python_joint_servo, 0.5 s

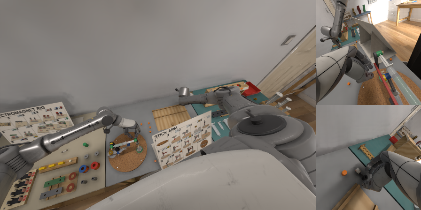R joints 38 51 -78 64 35 -64 128, 610 -561 30, 0 0 -100, 17 -99 0, 32, tips 15 26 134, 26 75 135, 7 75 135, -11 43 71. L joints 49 37 -73 108 88 -57 -24, 426 6 161, -31 5 -95, 14 99 0, 11, tips 16 -37 134, 24 -64 136, 7 -64 135, -11 -65 131. Torso joints 915. Base. Head -24 52. Camera 125 -33 827, 56 -25 -79, -41 -91 0
right.servo_j([0.668, 0.892, -1.370, 1.122, 0.619, -1.122, 2.238])
right.gripper.move(0.032)
right.move_thumb(0.015, 0.026, 0.134)
right.move_index(0.026, 0.075, 0.135)
right.move_middle(0.007, 0.075, 0.135)
right.move_ring(-0.011, 0.043, 0.071)
left.servo_j([0.848, 0.647, -1.270, 1.890, 1.529, -0.986, -0.422])
left.gripper.move(0.011)
left.move_thumb(0.016, -0.037, 0.134)
left.move_index(0.024, -0.064, 0.136)
left.move_middle(0.007, -0.064, 0.135)
left.move_ring(-0.011, -0.065, 0.131)
torso.move(0.915)
base.move(0.000, 0.000, 0.000)
head.move(-0.420, 0.908)

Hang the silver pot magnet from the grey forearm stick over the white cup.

right.servo_j([0.662, 0.847, -1.370, 1.055, 0.618, -1.114, 2.249])
right.move_index(0.026, 0.074, 0.135)
right.move_ring(-0.011, 0.043, 0.072)
left.move_thumb(0.017, -0.037, 0.134)
